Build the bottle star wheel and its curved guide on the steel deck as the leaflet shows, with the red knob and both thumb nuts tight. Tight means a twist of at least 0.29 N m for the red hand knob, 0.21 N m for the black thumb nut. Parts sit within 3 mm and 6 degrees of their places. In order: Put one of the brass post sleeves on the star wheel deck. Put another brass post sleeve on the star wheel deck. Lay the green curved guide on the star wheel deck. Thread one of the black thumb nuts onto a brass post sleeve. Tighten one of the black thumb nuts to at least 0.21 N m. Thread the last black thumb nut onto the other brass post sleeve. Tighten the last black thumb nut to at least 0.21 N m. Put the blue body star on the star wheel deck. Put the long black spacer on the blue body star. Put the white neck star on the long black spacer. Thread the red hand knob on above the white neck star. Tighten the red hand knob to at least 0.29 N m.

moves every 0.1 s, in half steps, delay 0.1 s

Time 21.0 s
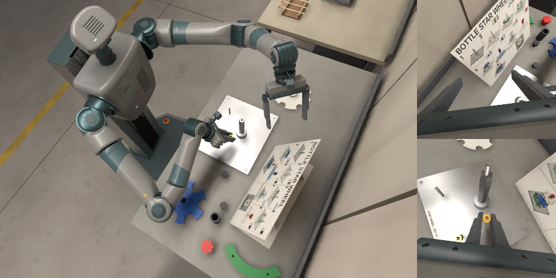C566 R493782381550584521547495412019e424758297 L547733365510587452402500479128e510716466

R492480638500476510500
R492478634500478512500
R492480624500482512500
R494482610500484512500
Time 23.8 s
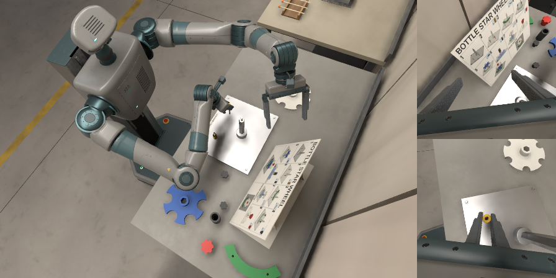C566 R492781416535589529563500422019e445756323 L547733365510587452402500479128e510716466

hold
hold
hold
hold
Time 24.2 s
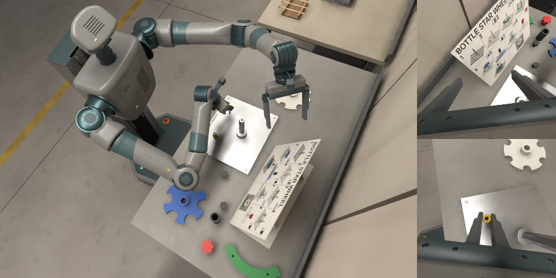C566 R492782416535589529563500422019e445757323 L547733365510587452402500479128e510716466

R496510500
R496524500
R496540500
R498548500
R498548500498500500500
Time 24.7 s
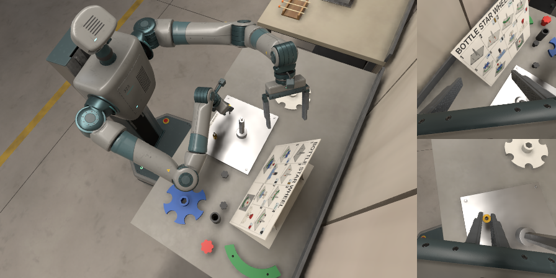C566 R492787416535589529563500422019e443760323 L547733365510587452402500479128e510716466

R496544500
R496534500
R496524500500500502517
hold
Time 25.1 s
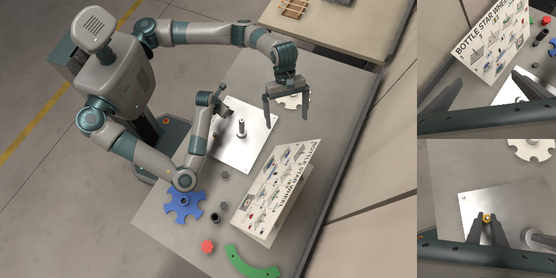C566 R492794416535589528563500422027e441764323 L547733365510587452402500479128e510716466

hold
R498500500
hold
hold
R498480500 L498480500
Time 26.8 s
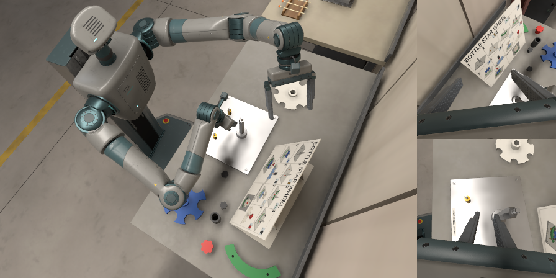C566 R494774390530590532573500431036e434749303 L547713365510587452402500479128e508701461

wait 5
L498498500
R498500502
hold
L496498500
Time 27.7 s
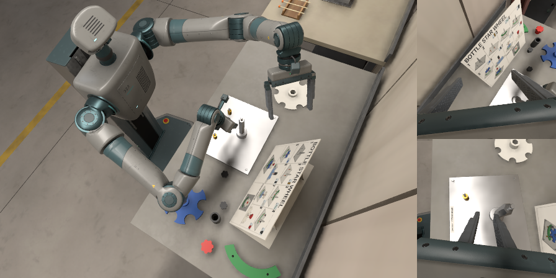C566 R494774389530590532573500431036e434749302 L547713365510587452402500479128e508701461

hold
hold
B501499497
B503495487
B507489474
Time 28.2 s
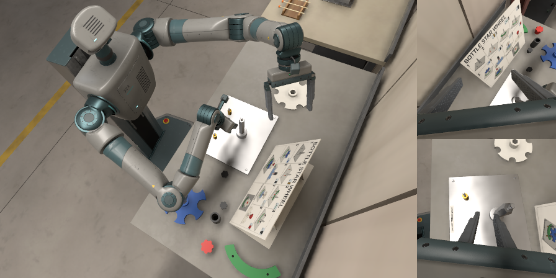C566 R494774387531590531572499430036e432749300 L546713362509587451402500481128e508701457

B510482460
B513477448
B515473439
B517471432
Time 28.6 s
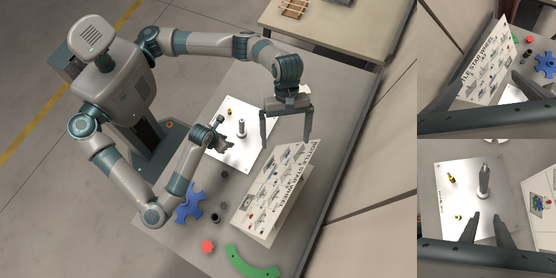C566 R486774356535590526560500420036e412749281 L534714323502587451400500496128e511701424

B517469428
B517468427
B517469428
B516471432
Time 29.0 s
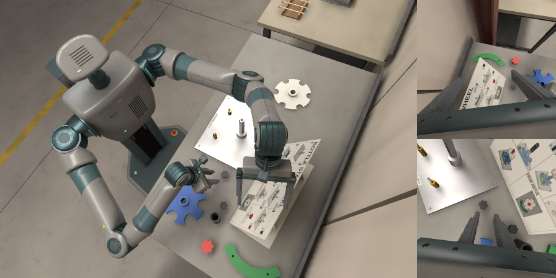C566 R465774311540590517539500408036e380749258 L504713268490587452402500520128e508701377

B514474439
B512478449
B510483460
B507489474
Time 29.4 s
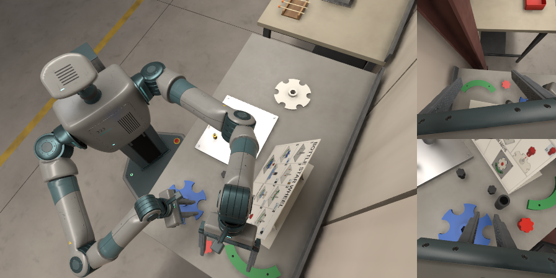C566 R449774289542590512527500404036e353749247 L481713241484587454406500533128e498701344

B503495488
hold
hold
L500498504500500500500
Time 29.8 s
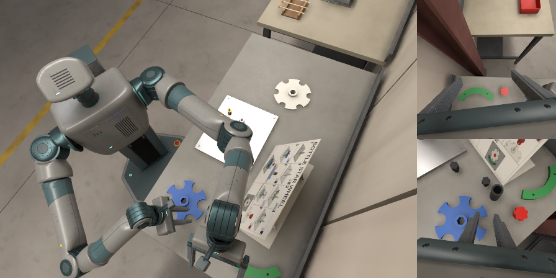C566 R446774287542590510525500403036e349749246 L478713238483587454406500535128e496701340

L496500498
hold
hold
hold
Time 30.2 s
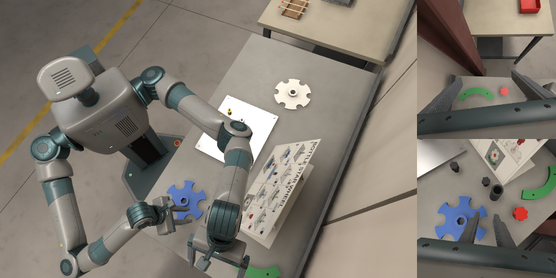C566 R446774286542590510525500403036e349749246 L478713238483587454406500535128e496701340

L506516502502494500460
L514540500506486500460
L524574499510470502460
L534600499514456502476
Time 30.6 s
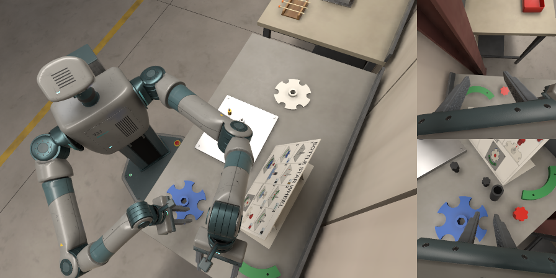C566 R446774287542590510525500403036e349749246 L481721237487589456403498525063e497704340

L544620499516440503500
L550630500516428501500
L554636500514418498500
L556638500512412496500
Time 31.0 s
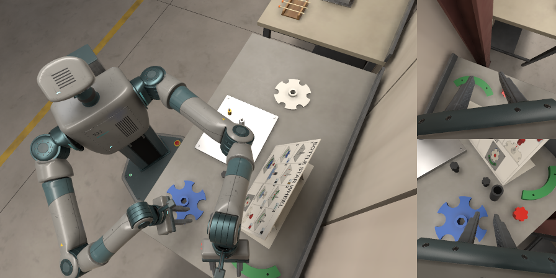C566 R446774287542590510525500403036e349749246 L488740237501592461401497490063e498713340

L558638500508410496500
L558636498504408494500
L558636498498410492500
L556632500494414490500e469572473
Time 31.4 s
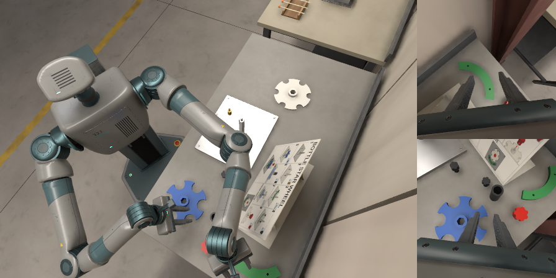C566 R446774287542590510525500403036e349749246 L499766236523593472422500437063e495722338

L552622500492426490500e469572479
L542612499492438490500
L532594501492452490500
L522578503492464492500
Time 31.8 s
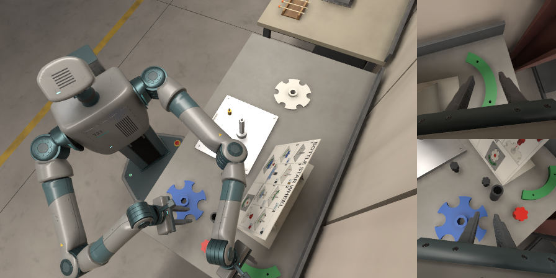C566 R446774287542590510525500403036e349749246 L505782236536591478446501416063e491733335

L512556502494476494500
L508538502496484496500
L502520502
L500510502498496498500
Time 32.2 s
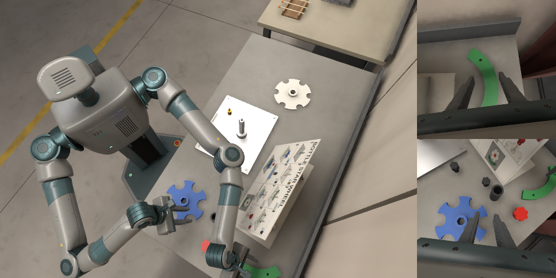C566 R446774287542590510525500403036e349749246 L507790236541589480456500410063e489738334

hold
hold
hold
L486502500
L474510495500502500500
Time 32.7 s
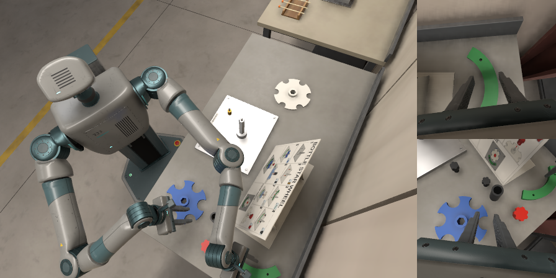C566 R446774287542590510525500403036e349749246 L507791236541589480457500410063e489738334

L472516495
L482520497
L492524500
L498530502
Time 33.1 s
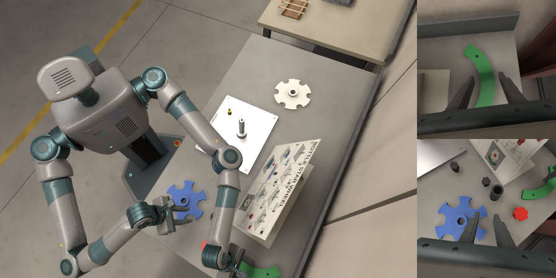C566 R446774287542590510525500403036e349749246 L504794235541589480456500410063e487740333

L500526502
L500520502
hold
hold
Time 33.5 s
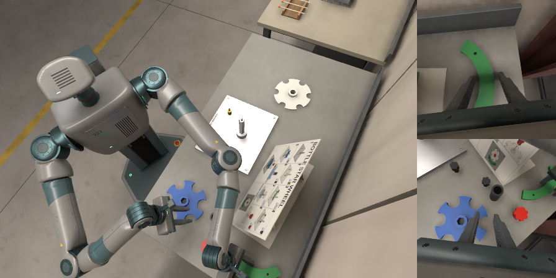C566 R446774287542590510525500403036e349749246 L504799235541589480456500410063e487742333

hold
L500498502500500500460
L500498502500500500460
L500498502500500500460
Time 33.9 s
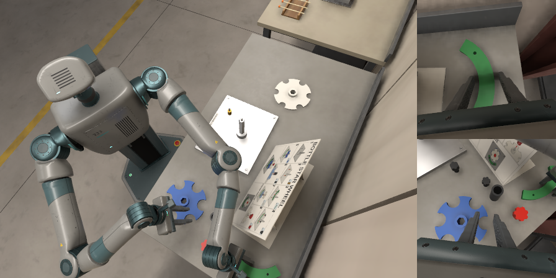C566 R446774287542590510525500403036e349749246 L504799235541589480456500410040e487742333

L498498502500500500490
L498498504500500500490
L498498504500500500490
hold
hold
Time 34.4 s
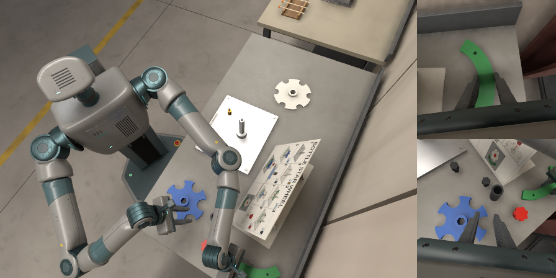C566 R446774287542590510525500403036e349749246 L504799235541589480456500410040e487742333

L500498502
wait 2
R484494497500502500500 L500478502
R464488491500506502500 L498456504500502500500
R437480482500510502500 L489424516502508502500
R413472475500516502500 L477404533504514502500
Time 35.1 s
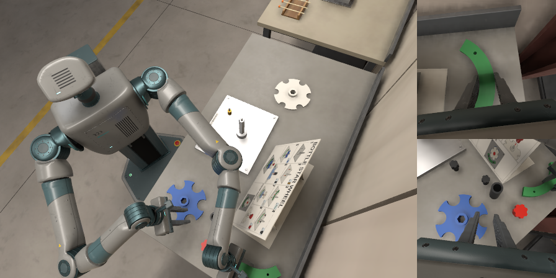C566 R442773285542590509522500402036e345748245 L504794235540589480455500411040e488740334

R393466469500520504500 L460398559504522504500
R379464464500526506500 L445402580506530504500
R373462462500528506500 L435410596506536506500
R371462462502532506500 L431414604508542506500
